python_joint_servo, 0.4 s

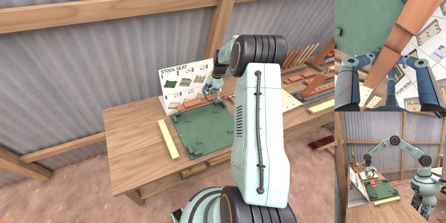R joints 28 48 75 3 53 -28, 533 -284 925, -2 0 -100, 100 -1 -2, 36, tips 0 -37 147, 16 13 143, -16 13 143. Torso joints 313. Base. Head -21 51. Camera 40 183 1559, 58 -22 -78, -35 -94 0
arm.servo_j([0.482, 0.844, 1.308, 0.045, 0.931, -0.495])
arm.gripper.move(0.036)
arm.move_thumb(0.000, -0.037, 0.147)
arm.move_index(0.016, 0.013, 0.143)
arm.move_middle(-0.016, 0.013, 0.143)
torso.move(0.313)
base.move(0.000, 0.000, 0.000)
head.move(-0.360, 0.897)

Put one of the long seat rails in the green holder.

arm.servo_j([0.482, 0.954, 1.302, 0.047, 0.824, -0.500])
arm.gripper.move(0.021)
arm.move_thumb(0.000, -0.008, 0.135)
arm.move_index(0.016, -0.006, 0.138)
arm.move_middle(-0.018, -0.005, 0.140)
